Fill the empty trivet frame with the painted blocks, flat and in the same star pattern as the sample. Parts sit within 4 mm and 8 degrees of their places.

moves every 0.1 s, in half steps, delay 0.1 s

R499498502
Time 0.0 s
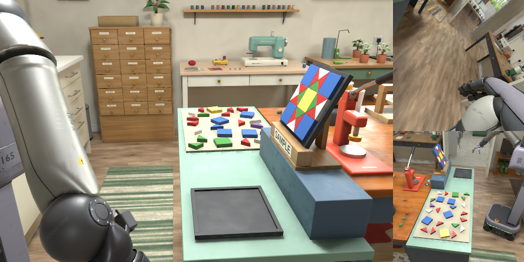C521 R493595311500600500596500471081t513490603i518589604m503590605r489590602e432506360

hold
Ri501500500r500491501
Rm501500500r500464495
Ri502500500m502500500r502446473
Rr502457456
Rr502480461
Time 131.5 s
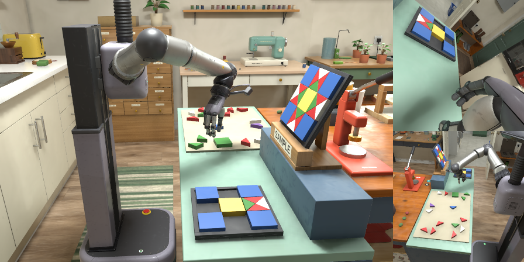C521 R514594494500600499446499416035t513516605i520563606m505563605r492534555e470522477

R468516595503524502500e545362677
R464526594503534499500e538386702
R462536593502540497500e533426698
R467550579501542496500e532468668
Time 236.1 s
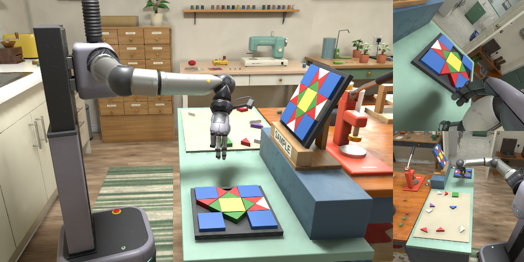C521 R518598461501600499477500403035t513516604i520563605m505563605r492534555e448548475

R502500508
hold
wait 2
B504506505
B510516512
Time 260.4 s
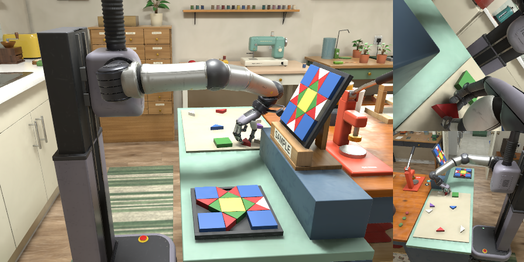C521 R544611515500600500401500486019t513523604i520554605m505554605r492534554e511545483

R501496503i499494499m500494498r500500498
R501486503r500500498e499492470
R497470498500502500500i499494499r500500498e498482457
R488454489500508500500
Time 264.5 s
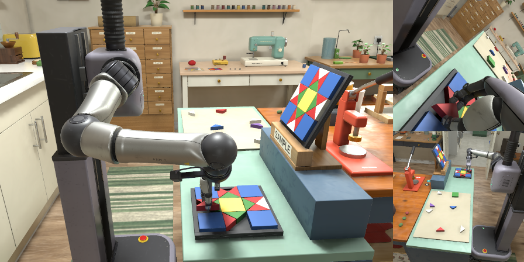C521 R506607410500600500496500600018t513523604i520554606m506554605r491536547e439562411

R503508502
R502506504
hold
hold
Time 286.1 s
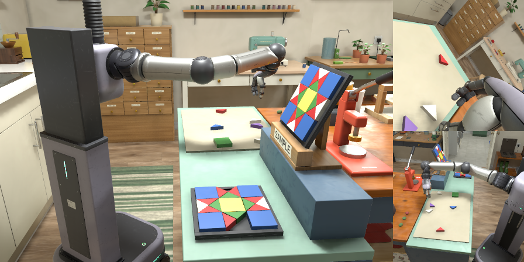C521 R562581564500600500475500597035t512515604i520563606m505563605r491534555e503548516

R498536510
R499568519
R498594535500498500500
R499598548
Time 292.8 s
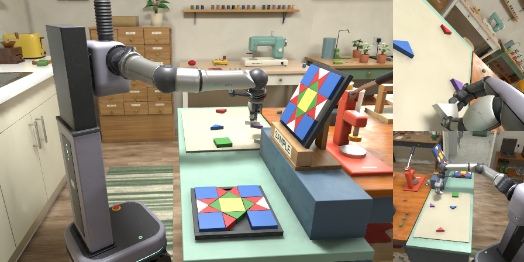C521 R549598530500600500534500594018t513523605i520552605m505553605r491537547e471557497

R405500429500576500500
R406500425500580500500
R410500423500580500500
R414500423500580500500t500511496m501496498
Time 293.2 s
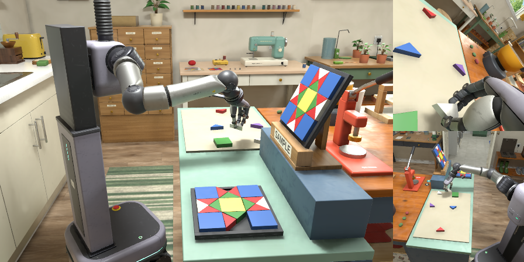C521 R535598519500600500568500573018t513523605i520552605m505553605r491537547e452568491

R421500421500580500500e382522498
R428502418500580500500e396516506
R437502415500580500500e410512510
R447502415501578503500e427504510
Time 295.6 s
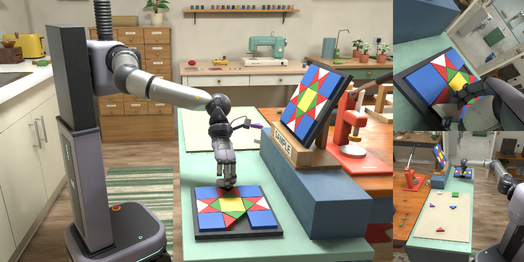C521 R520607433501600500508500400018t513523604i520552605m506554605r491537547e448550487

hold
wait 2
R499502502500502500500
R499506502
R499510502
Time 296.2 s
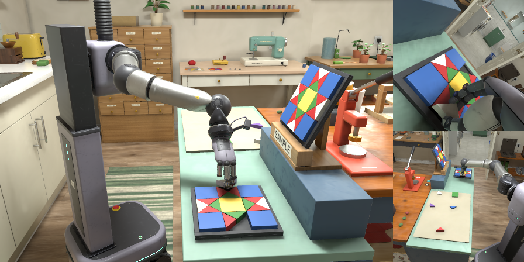C521 R520607433501600500508500400018t513523604i520552605m506554605r491537547e448551487

R499512502
R500510500
R499508497
hold
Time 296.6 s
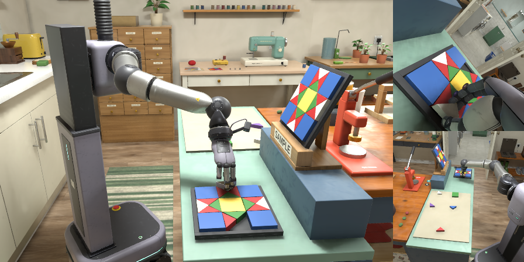C521 R519608433501600500507500400018t513523604i520552605m506554605r491537547e448551487

hold
hold
R502500501499502502500
R502500501499504502500
hold
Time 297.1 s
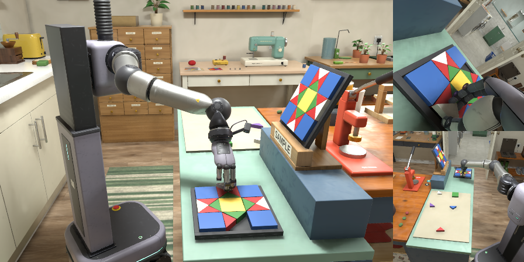C521 R519609433500600500507500400018t513523604i520552605m506554605r491537547e449551487

R501502503500502500500
hold
hold
Rt501506499i499497499m500497499
R499500502t499500500i500499500m500499500
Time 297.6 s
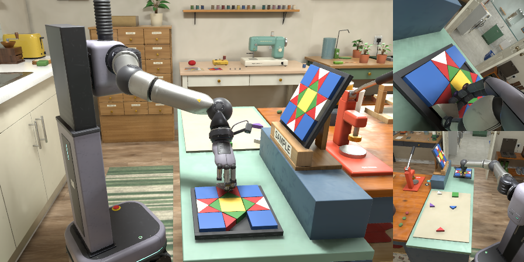C521 R520609433500600500505500400018t513523604i520552605m506554605r491537547e450551487

R499498502t500499500i500502500m500502500
Rt500498500i500503500m500503500
Rt500497500i500504500m500504500
Rt500493500i500509500m500508500r500499502
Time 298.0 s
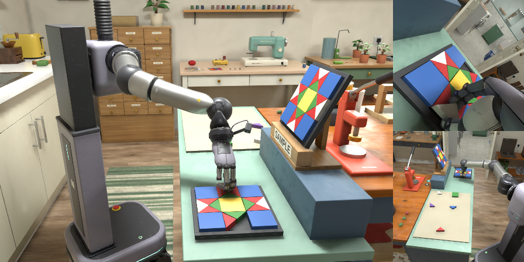C521 R519609432500600500505500400023t512520604i520555605m506556605r491537547e450551487

Rt500495500r500499504
Rr500499504
Rr500499505
Rr500499504
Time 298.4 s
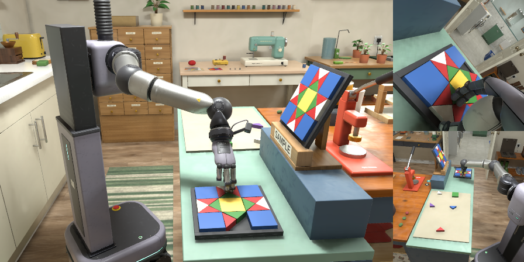C521 R519609432500600500505500400035t512515604i520563605m506563605r491535550e450551487

Rr500499504
hold
R501496503
R501488503
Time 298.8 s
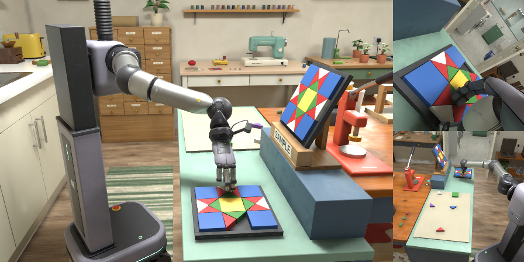C521 R519609432500600500505500400036t512515604i520563605m506563605r491534555e450551487

R502472508
R501456520
R502450546500502500500
R504450576
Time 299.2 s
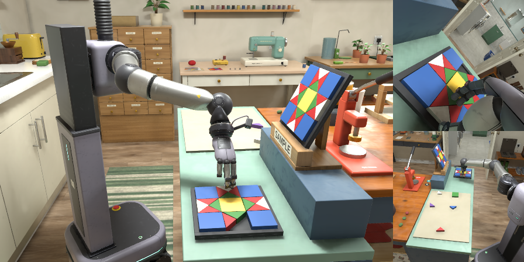C521 R520603434500600500505500400036t512515604i520563605m506563605r491534555e448549487

R508462611
R513478638
R517492658
R520498667502498501500e513506502
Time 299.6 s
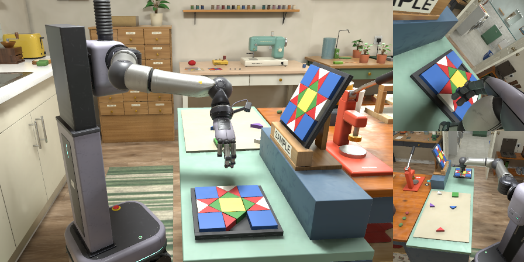C521 R521597450501600500505500400036t512515604i520563605m506563605r491534555e444547486

R524500672502496501500e528508505
R527502672500492500500
R528502673500490500500
R531502673502486501500
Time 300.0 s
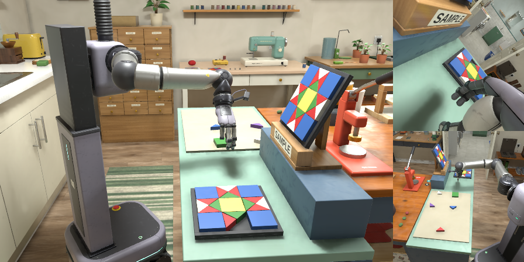C521 R525597481501600500507500400036t512515604i520563605m506563605r491534555e451548488

R531502673502484501500
R532502671502482501500
R531502670500482500500
R531502670500482500500
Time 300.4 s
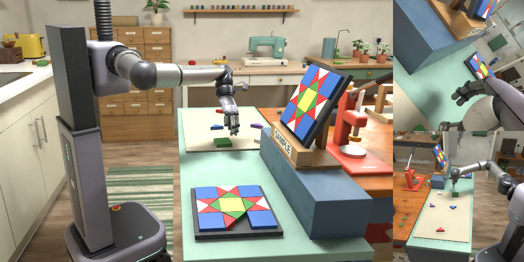C521 R531597511500600500517500401036t512515604i520563605m506563605r491534555e466549493

R525502671500482500500
R522502671500484500500
R517502672500486500500
R511502671502488501500
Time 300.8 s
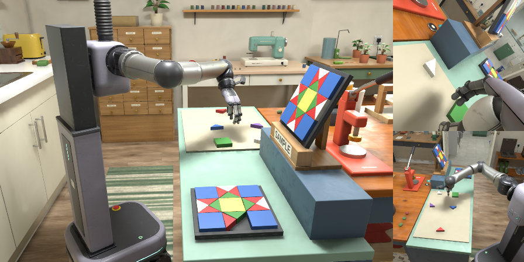C521 R536597540501600500527500404036t512515604i520563605m506563605r491534555e484550506

R505502672502490501500
R498500671
R489500673500498500500
R483502671500502500500e557460646
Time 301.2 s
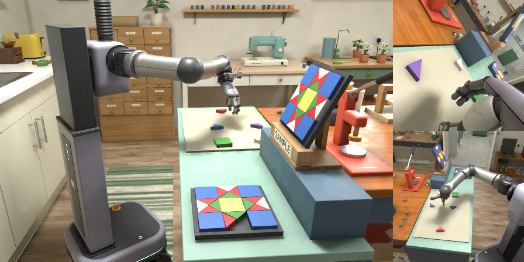C521 R537597565500600500531500405036t512515604i520563605m506563605r491534555e495550521

R477508667500506500500e542450653
R473520659501510498500e525448656
R472534639501510498500e509454645
R475548609501510498500e498468625
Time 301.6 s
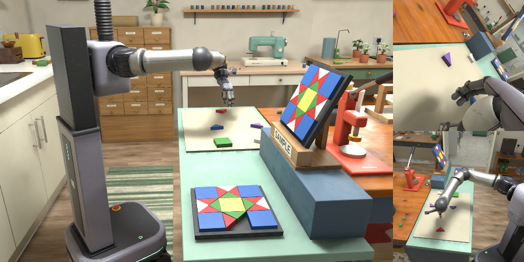C521 R533599597500600500528500404036t512515604i520563605m506563605r491534555e504541554

R482550575501508498500e494484593
R489542544e493490559
R494528523
hold
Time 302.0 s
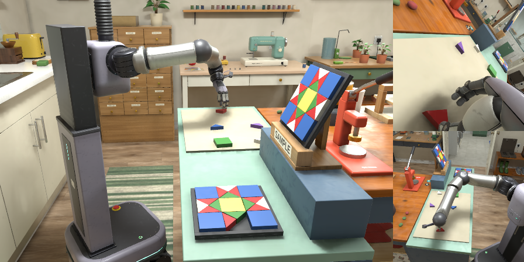C521 R530606609500600500524500403036t512515604i520563605m506563605r491534555e503539565

hold
R497502501500500500500
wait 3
R498500499
R498500496
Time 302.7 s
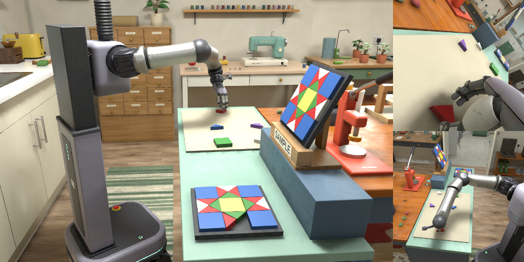C521 R530608611500600500523500403036t512515604i520563605m506563605r491534555e503539567

hold
R497500498
hold
hold
hold
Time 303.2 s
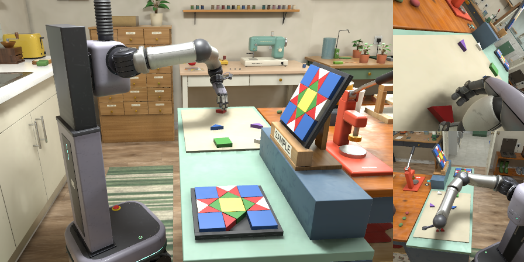C521 R530608610500600500523500403036t512515604i520563605m506563605r491534555e503539567

R497514501t500505500i499495500m500495500e498494506
R497524501e496490512
R497524501t500505500i500495500m500495500
Rt500505500i500495500m500495500
Ri500495500m500495500
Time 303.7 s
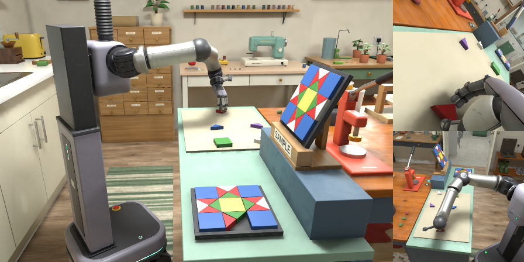C521 R530611610500600500523500403027t512519605i520559605m506559605r491534555e502539568

Rt500504500i500495500m500495500
Rt501500500i500494500m500495500
Rt501504499i500498499m500499499
Rt501509498i499498499m500498499r500500499
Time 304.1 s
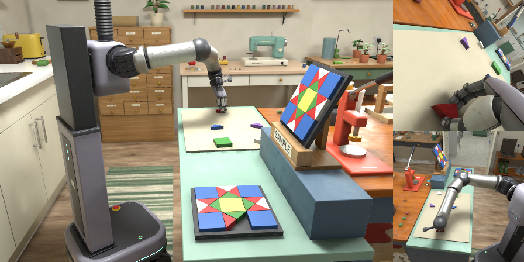C521 R530611610500600500523500403020t513521605i520553606m506554606r491534555e502539568

Rt501514496i499497498m499497498r500500497
hold
Rt500511497i499493498m500494498
R497492501r500500498
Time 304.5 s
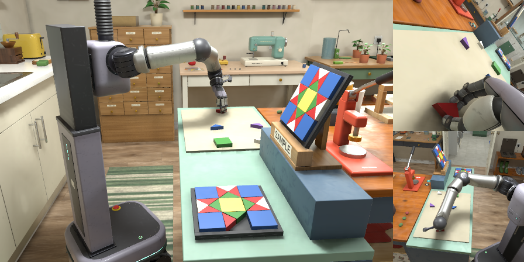C521 R530611610500600500523500403018t513524604i520555605m505555605r491534553e502539568

R497478501r500500498
R498458499500504500500e492460497
R497438493500508500500r500500498e487438498
R496424485500520500500e481424496
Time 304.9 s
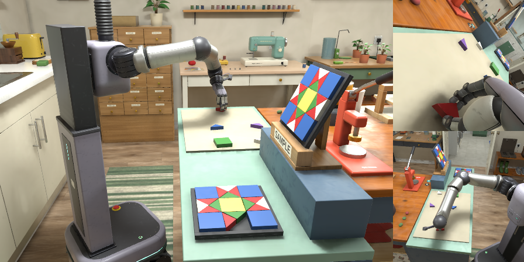C521 R530608610500600500523500403018t512524604i520554605m505554605r491534551e502536568

R497416473500534500500e480426491
R496414461500550500500r500501498e476426486
R499412448500564500500e473428483
R501420440500572500500e470430484
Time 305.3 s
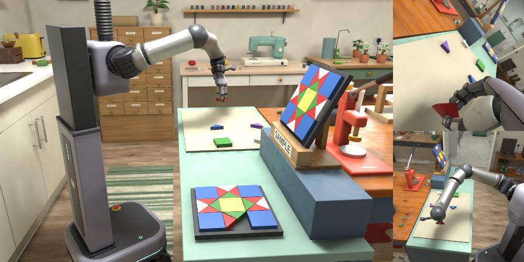C521 R530595606500600500506500400018t512524604i520554605m505554605r491534549e499524567

R504434432499576502500e471440485
R508456422499578502500r500501499e475452483
R513476407499578502500e480462476
R514492388498568499500e480462469
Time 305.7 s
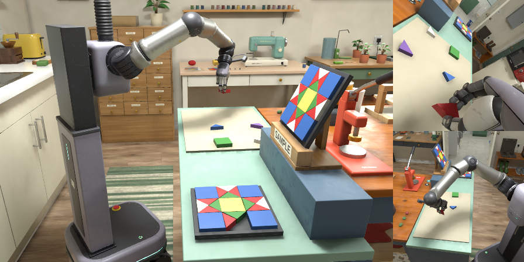C521 R531582592500600500457500410018t512524604i520554605m505554605r491536547e494512563

R513498365498548499500e473456462
R503500351e463446462
R490500342500504500500e453438470
R479500351500490500500e450440470
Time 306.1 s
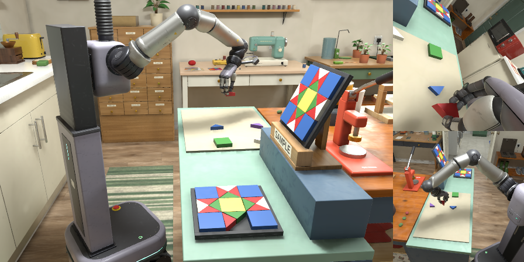C521 R533582573500600500435500424018t512524604i520554605m505554605r491536547e490507558

R473500367500484500500e452450467
R473500396497484501500e461464473
R480500427497488501500e471474485
R486500456e481484496
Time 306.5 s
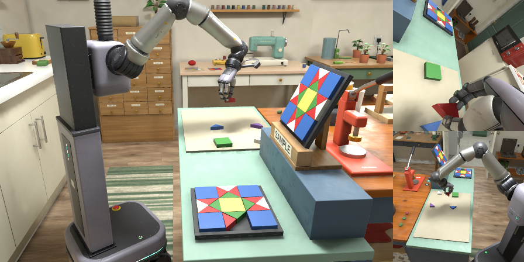C521 R529581548500600501441501419018t512524604i520554605m505554605r491536547e482497552

hold
hold
hold
hold
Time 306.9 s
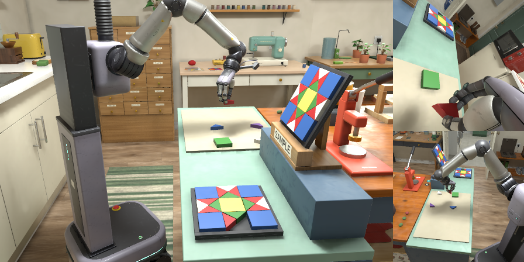C521 R528581544500600500443500418018t512524604i520554605m505554605r491536547e481497552

B500499499
B498491490
B493478474
B488463457
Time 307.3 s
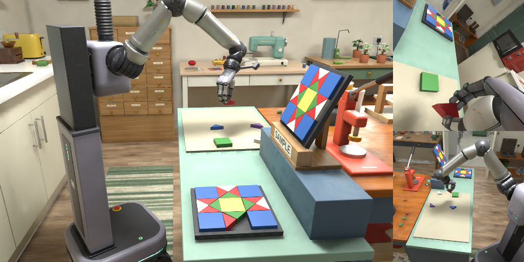C521 R528581537500600499440499420018t512524604i520554605m505554605r491536547e481497545

B485453444
B484448439
R498502499 B484450441
B486458449
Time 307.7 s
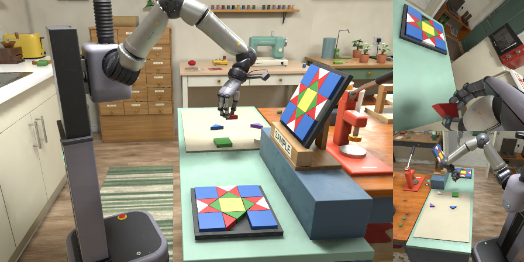C521 R524582488500600501427501432018t512524604i520554605m505554605r491536547e480497510

B490471464
B496487483
B501492490
B505483481
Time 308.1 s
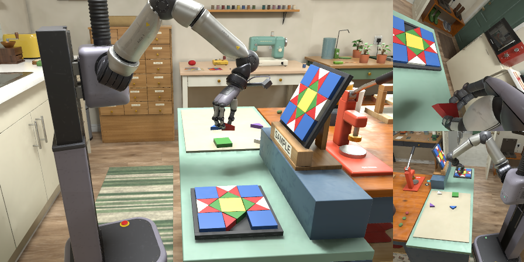C521 R521581474500600500422500438018t512524604i520554605m505554605r491536547e479497497

B509467465
B512454451
B514447444
B513446443
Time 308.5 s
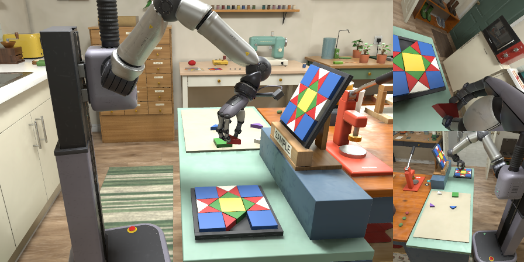C521 R523583442499600501414499449018t512524604i520554605m505554605r491536547e480496472

B511451447
B509460457
B507474471
B503489487
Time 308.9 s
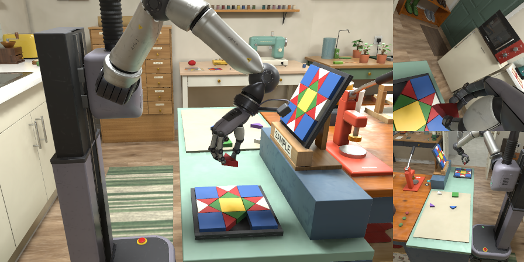C521 R517582415500600500409500459018t512524604i520554605m505554605r491536547e479495451

hold
hold
hold
hold
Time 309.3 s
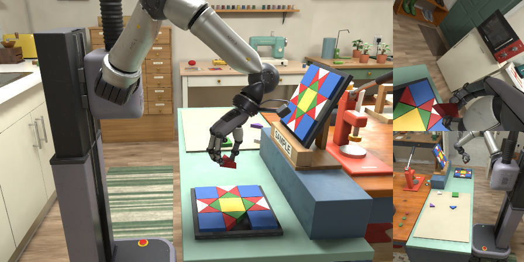C521 R516581414500600500408500460018t512524604i520554605m505554605r491536547e479495448

hold
hold
hold
R502528494500506500500
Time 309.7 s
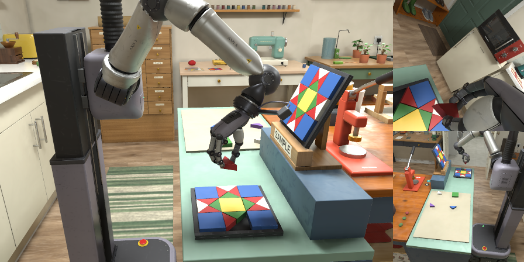C521 R516581413500600500408500460018t512524604i520554605m505554605r491536547e479495447

R511558481500514500500
R525584461500528500500
R538594446500538500500e569610436
R541592441498542499500e566624434
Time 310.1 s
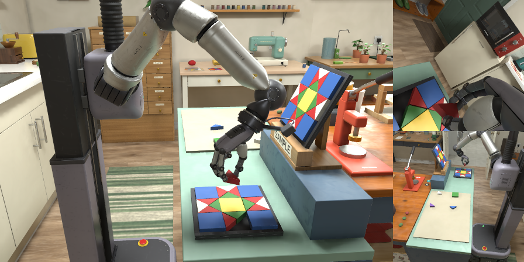C521 R520593407499600500404499473018t512524604i520554605m505554605r491536547e488504443

R535586446498538499500
R521566463498528499500
R510544482
R502524497499506497500
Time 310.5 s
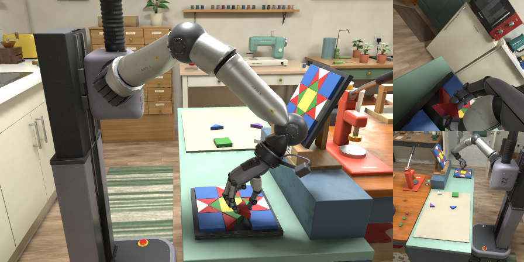C521 R525605400499600500400499490018t512524604i520554605m505554605r491536547e494517438

hold
hold
R498500503
R498500503
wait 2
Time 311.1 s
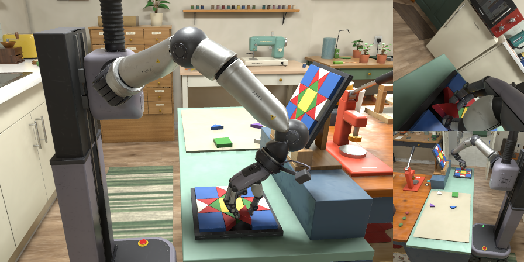C521 R525607399500600500400500492018t512524604i520554605m505554605r491536547e495520437

hold
R497500508
Rt501510498m500493497
hold
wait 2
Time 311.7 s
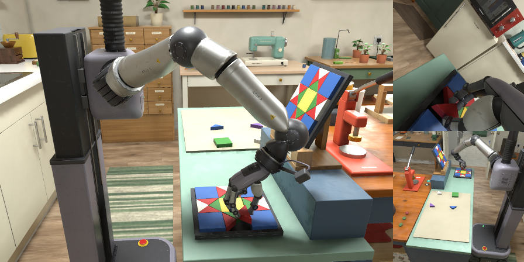C521 R525607399500600500400500492018t512523604i520553605m506554605r491536547e495519437

R498502503500502500500
R499504502500506500500
R499506502
R499510502500504500500
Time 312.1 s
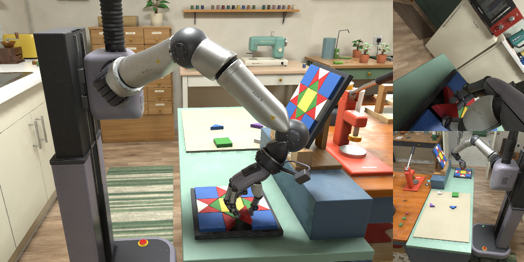C521 R525607399500600500400500494018t512523605i520553605m506554605r491536547e495520437

R498512506
R499512509
R499508512
hold
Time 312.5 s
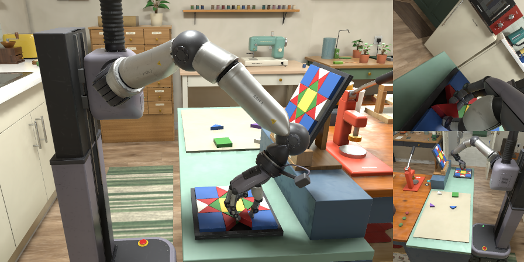C521 R526609399500600500400500495018t512523605i520553605m506554605r491536547e496521437

hold
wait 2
Rt501506499i499497499m500497499
Rt500499500i500499500m500499500
R499498504t500498500i500502500m500502500
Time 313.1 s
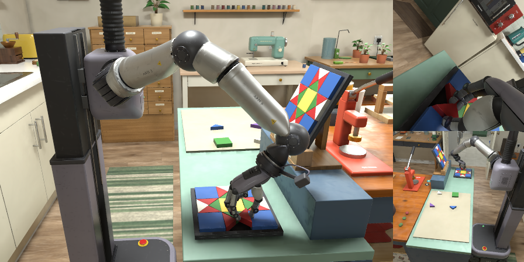C521 R526609400500600500400500495019t512522605i520553605m506554605r491536547e496522437

Rt500497500i500503500m500503500
Rt500497500i500504500m500504500
R497500505t500494500i500508500m500507500r500499502
Rt500496500m500507500r500498505
